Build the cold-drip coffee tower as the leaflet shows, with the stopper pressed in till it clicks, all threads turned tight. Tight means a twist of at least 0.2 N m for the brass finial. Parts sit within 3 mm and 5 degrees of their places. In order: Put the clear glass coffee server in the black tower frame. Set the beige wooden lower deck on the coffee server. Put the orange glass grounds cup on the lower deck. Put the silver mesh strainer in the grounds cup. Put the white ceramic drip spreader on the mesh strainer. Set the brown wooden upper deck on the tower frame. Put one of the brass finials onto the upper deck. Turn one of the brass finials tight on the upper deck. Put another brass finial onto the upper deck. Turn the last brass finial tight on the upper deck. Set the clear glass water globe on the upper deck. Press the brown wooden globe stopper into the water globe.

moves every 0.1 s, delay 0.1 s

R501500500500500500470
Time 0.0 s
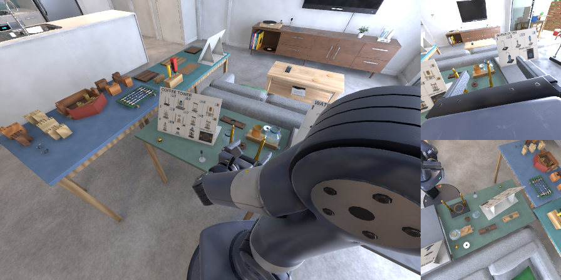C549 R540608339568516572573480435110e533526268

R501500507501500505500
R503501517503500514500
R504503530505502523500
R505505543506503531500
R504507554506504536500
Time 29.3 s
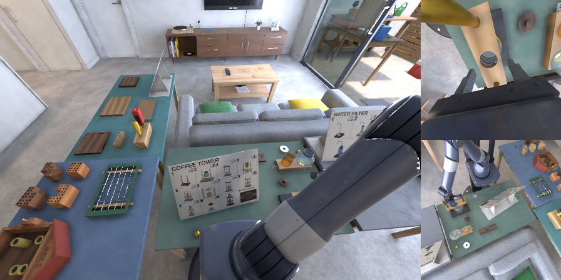C549 R622672323501600501491499600074e582545295

R485482539505488490500
R482494553505485488500
R483503560504487489500
R486506562504490491500
R491508562504490491500
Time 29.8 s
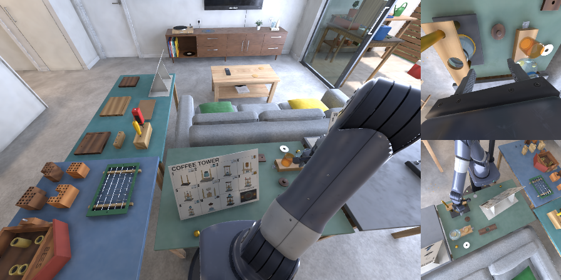C549 R614666348518598510469496595074e570541301

R494509561504488489500
R496511559503486487500
R498513551503487487500
R502518533503492491500
R504521514
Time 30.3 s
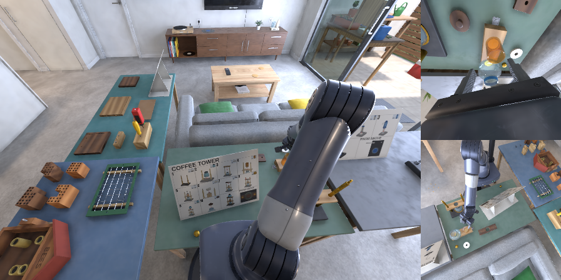C549 R611673378534592521448500586074e567550318

R504514503501499499500
hold
R501500499
hold
hold
hold
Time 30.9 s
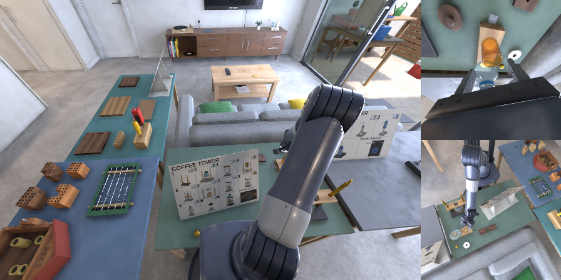C549 R612678380536591523447500585074e568555323

R500499499
hold
R500499498
hold
R500499499
hold
R501504502
R504513506
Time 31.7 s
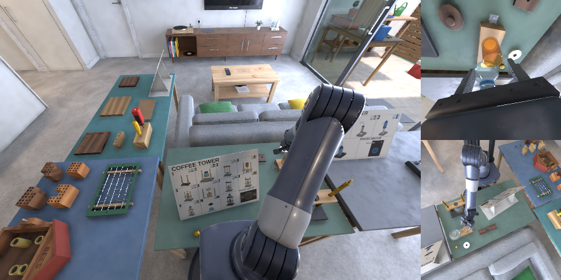C549 R613678380536591523447500585074e568555323

R506520508
R506523506499500500500
R506521504
R505519503
R504514502
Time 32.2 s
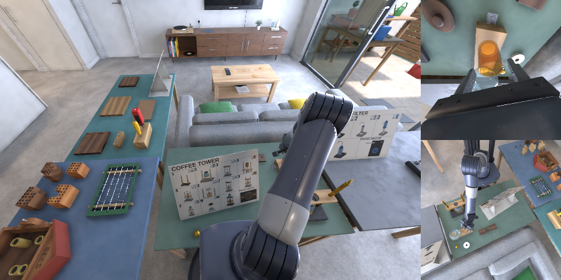C549 R616689383536591522447500585074e572563329

R502506501
hold
hold
R500499499500500500460
R500499499500500500460
R500499499500500500460
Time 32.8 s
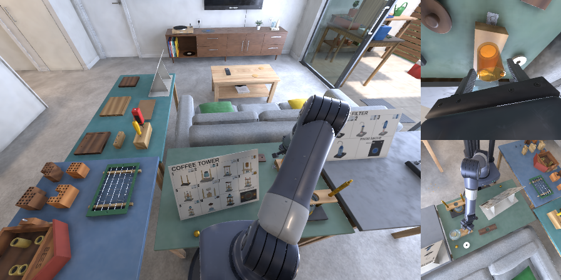C549 R616691384536591522447500585068e573567331

R499499499500500500460
R499499499501500500490
R500499499501500500490
R500500499500500500490
hold
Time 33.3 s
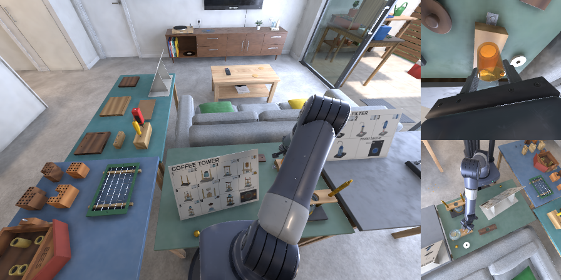C549 R616691384536591522447500585055e573566330

hold
hold
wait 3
R500487499
R500474498
R499464492500496501500
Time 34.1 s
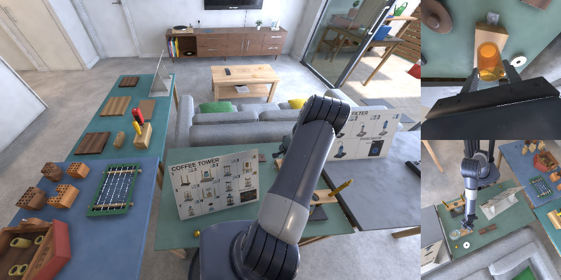C549 R616690383536591522447500585055e573565330

R499461484499492501500
R499460474499488501500
R498462467498484502500
R499464463498483502500
R501467462499484501500
